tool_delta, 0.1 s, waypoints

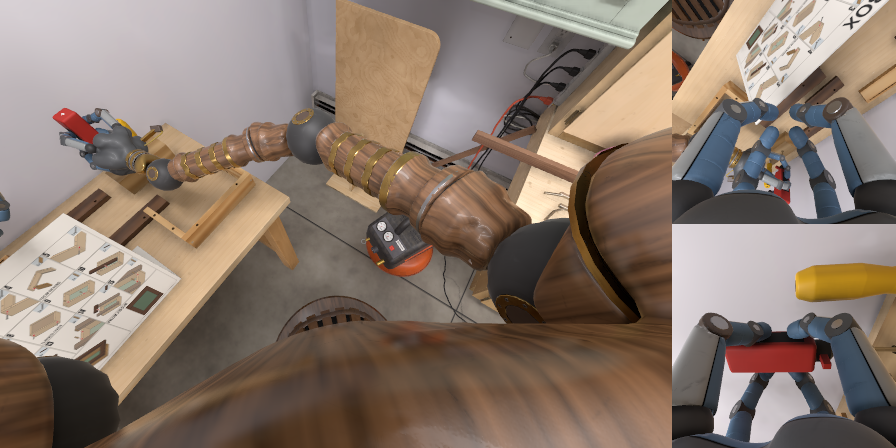R -684 534 519, -89 -2 46, -35 68 -65, 44, tips 0 -36 177, 28 -10 174, -12 28 173, -33 8 175. L -620 405 186, 0 100 0, -54 0 -84, 28, tips 0 24 179, 23 0 178, 0 -24 179, -24 0 179. Base. Camera 744, 0 91 42, 100 0 0

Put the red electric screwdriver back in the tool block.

R524523499499501501485t501527486i465510476m507462472r537488477 L500500500t500501500i500500500m501500499r499500499 B500500500
